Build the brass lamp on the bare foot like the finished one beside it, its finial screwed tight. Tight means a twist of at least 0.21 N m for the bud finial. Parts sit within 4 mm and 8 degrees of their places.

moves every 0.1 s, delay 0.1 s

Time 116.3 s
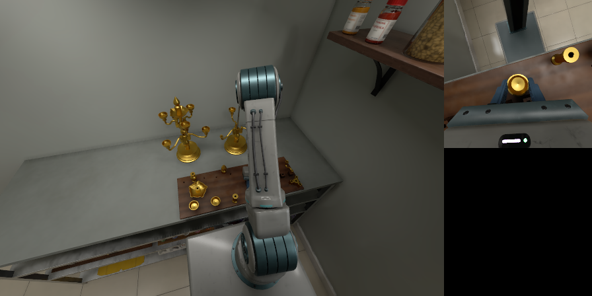C548 R540688346501594466400500496041e522550342

R496467508
R490460516
R484459527
R480463533
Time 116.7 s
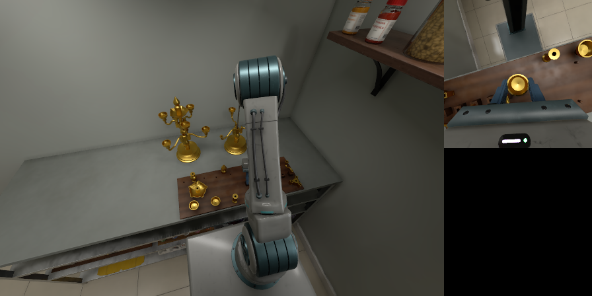C548 R537674351501594466400500496041e520542334

R477468539
R475472541
R474475543
R474477543e487509508
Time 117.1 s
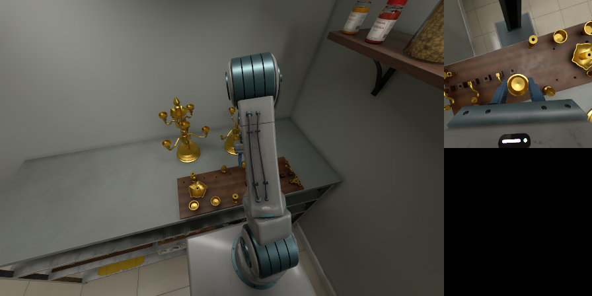C548 R528661367502594466400500496041e516539329

R474478544
R474478544
R474478544
R474477544
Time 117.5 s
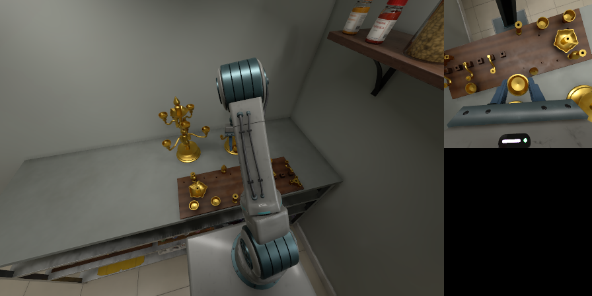C548 R516650387502594466400500496041e510545335

R474478543
R474479543
R475481542
R477485539
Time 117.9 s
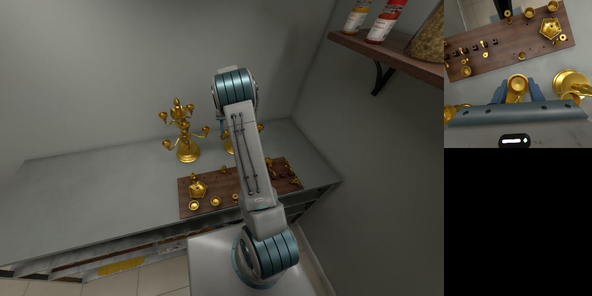C548 R505641405502594466400500496041e507554343

R483496530
R489506520
R495510509
R498507503
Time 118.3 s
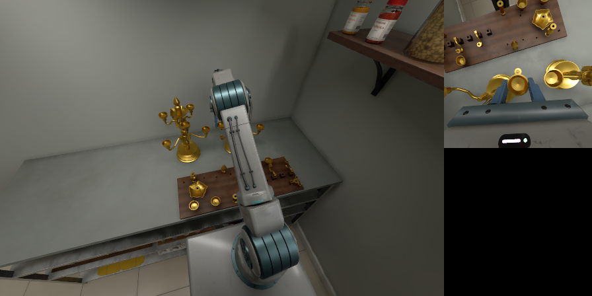C548 R500642414502594466400500496041e506563349

R500503500
hold
hold
hold
R501500492
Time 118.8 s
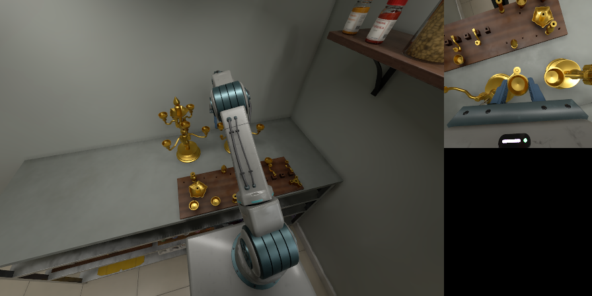C548 R500643414502594466400500496041e506563349

R501502485
R502503480
R501505482
R501506489
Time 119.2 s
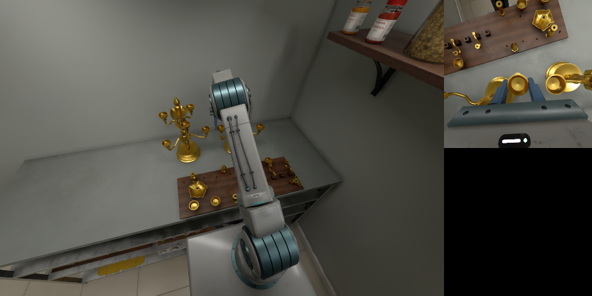C548 R500644408501594466400500496041e505557345

R500507496
R500508500
R500507500
R501504500
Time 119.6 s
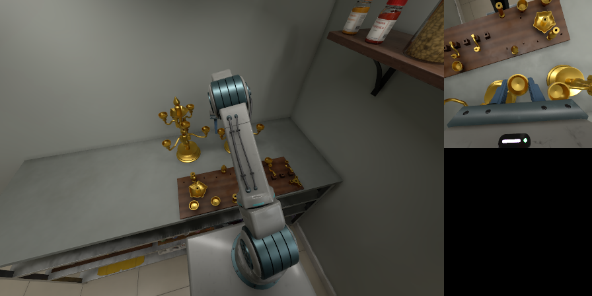C548 R500647406502594466400500496041e505558345

hold
hold
hold
R500501500
R500502500500500500514
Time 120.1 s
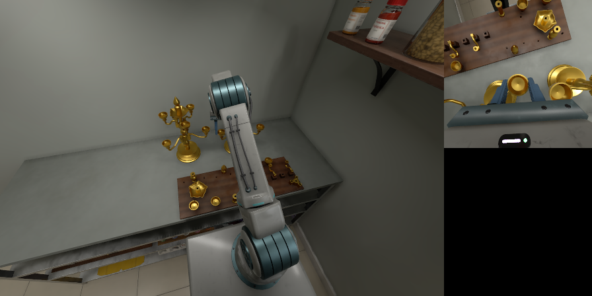C548 R500648406502594466400500496041e505558345

hold
hold
hold
hold
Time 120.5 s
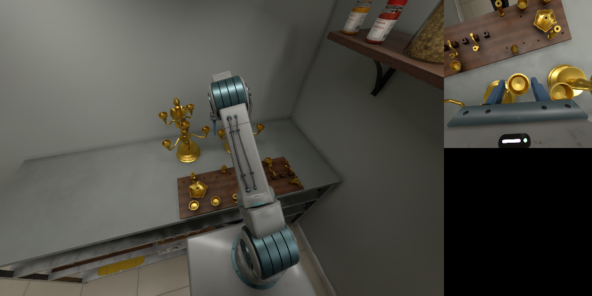C548 R500648406501594466400500496055e505558345

hold
R500490504
R498480505499502500500
R488479497497511500500
R478485484494522501500
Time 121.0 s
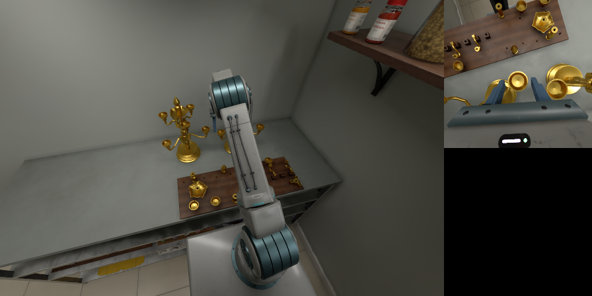C548 R499642407499593464400500502055e505557345

R471495474492529501500
R471505469492531502500e493487487
R470512467492531503500
R471514466493532504500
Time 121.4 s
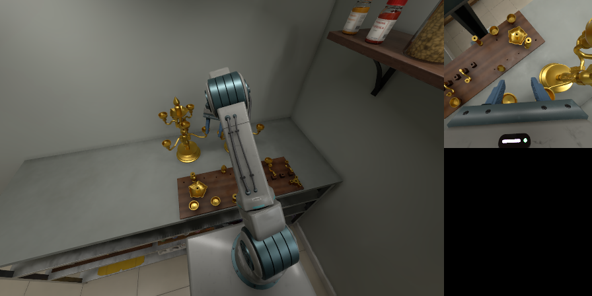C548 R488643397483590459407500538055e504554341

R472515467493532504500
R474517467494531505500
R474519468494531506500
R474519468495531507500
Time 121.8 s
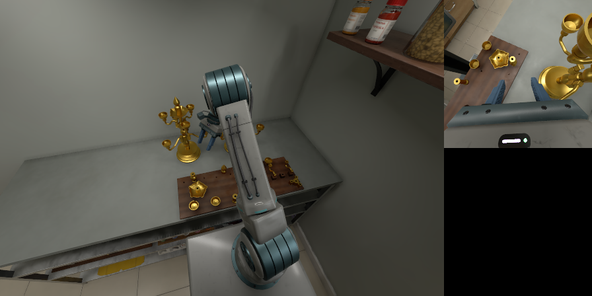C548 R477650383460584464433500574055e503547335

R475521468496531507500
R476524468497531507500
R477530469498530507500e501497496
R480534473498528507500e498505504
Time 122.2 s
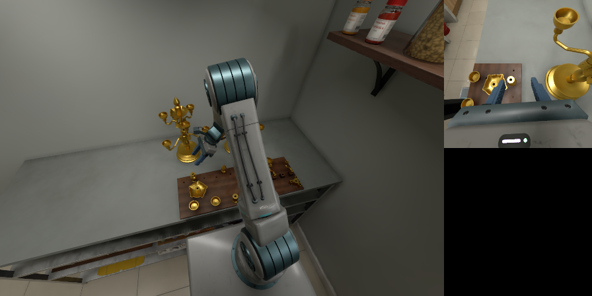C548 R465661368437576485477500597055e505542329

R487534481499519505500
R494529491500510502500
R498518498500504501500
R499509500
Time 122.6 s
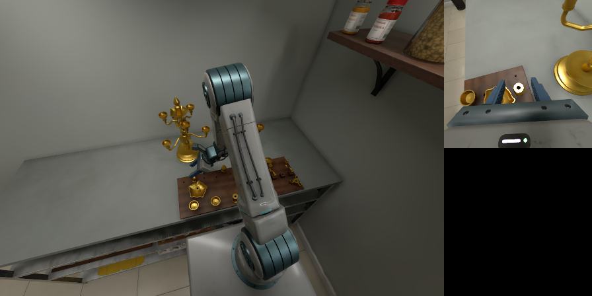C548 R461672363432573497495500600055e503547334

R500503500
R500501500
hold
hold
R500507500
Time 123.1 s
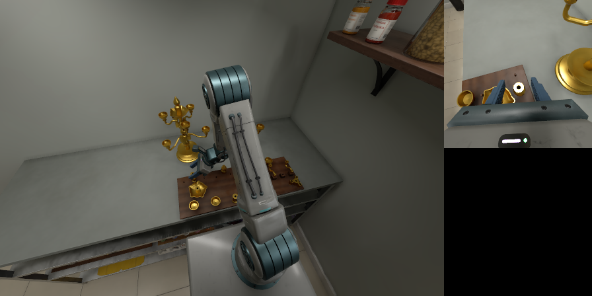C548 R461673363432573497495500600055e503547335

R500514500
R500523501
R500526501
R500522500
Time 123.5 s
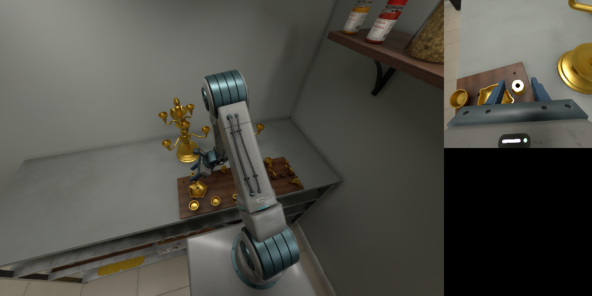C548 R461681363432573497495500600055e502554340

R500514500
R501507499
hold
R500500500
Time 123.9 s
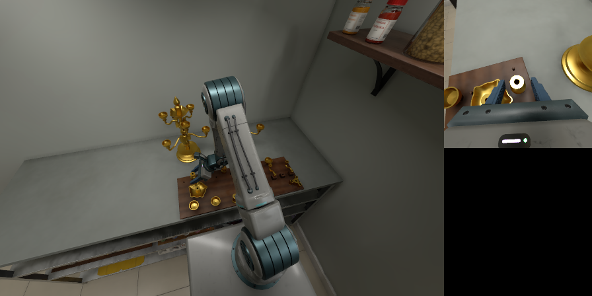C548 R461685363432573497495500600055e501557343

R500499500500500500460
R500500500500500500460
R500500500500500500460
R500500500500500500490
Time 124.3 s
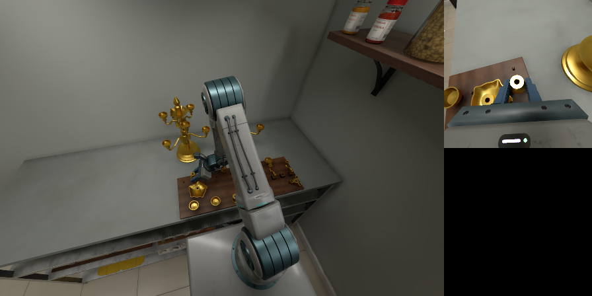C548 R461685363432573497495500600032e501557343

R500500500500500500490
R500500500500500500490
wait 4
R500491500
R501479501
R505464505500501500500
R510454510
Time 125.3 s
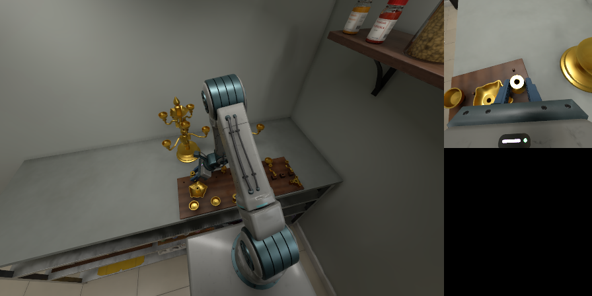C548 R462682363432573497495500600032e502554340

R516450518500502500500
R521452523
R524455526500502500500
R526457528500503500500
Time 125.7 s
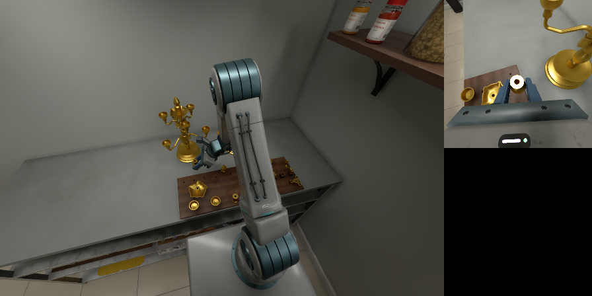C548 R469660371432573498498500600032e510539328

R527458529500503501500
R527459530500503501500e510490489
R528460531500503500500
R527460531500503500500
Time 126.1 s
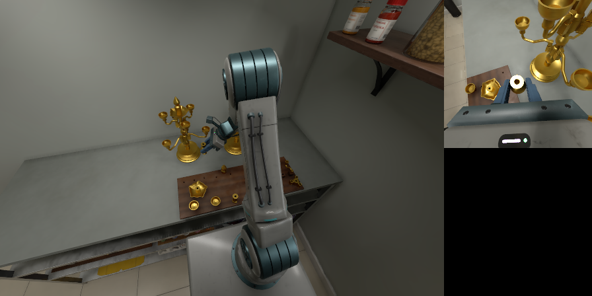C548 R480643383432573501502500600032e515534323

R528460531501503500500
R529461531
R528461531500503500500
R528460531500503501500
